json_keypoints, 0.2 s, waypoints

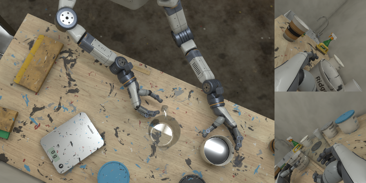R 443 335 90, -13 96 -24, 99 13 1, 31, tips 15 24 124, 21 70 125, 4 70 125, -12 71 122, -27 73 109. L 468 611 74, 100 3 -7, 3 -100 0, 96, tips 15 17 119, 21 -114 118, 4 -117 117, -12 -121 112, -28 -117 92. Camera 664 357 1269, -20 -10 -97, -42 91 -1
{"right": {"points": [458.0, 219.4, 119.2, 417.3, 331.4, 89.8, 468.1, 338.2, 90.2], "thumb": [14.9, 23.6, 124.2], "index": [21.0, 69.8, 125.4], "middle": [4.1, 69.9, 125.0], "ring": [-12.4, 70.6, 121.8], "little": [-27.5, 72.6, 109.2]}, "left": {"points": [348.3, 607.5, 82.3, 469.6, 553.0, 74.0, 466.2, 669.0, 73.5], "thumb": [15.1, 16.6, 119.4], "index": [21.0, -114.1, 118.0], "middle": [4.2, -117.2, 117.1], "ring": [-12.4, -120.6, 112.4], "little": [-28.2, -117.2, 92.0]}}

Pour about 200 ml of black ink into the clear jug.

{"right": {"points": [456.8, 228.8, 118.1, 416.3, 340.8, 88.9, 467.1, 347.6, 89.2], "thumb": [15.0, 24.2, 124.6], "index": [20.9, 69.9, 125.0], "little": [-27.4, 72.5, 109.2]}, "left": {"points": [363.5, 607.8, 76.5, 484.9, 553.4, 68.0, 481.4, 669.4, 67.5], "thumb": [15.1, 26.0, 114.8], "index": [21.0, -119.8, 115.5], "middle": [4.1, -120.0, 116.6], "ring": [-12.5, -120.5, 112.5], "little": [-28.1, -117.1, 92.1]}}
